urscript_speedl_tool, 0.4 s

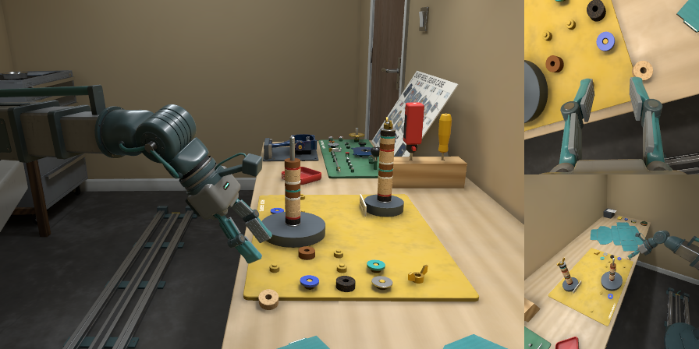R -19 334 682, 57 82 0, -31 22 -92, 43. Base. Camera 424, -1 30 95, 100 3 0

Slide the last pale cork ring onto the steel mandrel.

speedl(in_tool([0.022, 0.082, 0.031, 0.00, -0.02, 0.19]), a=5)
rq_move(142)
set_base([0.000, 0.000, 0.000])
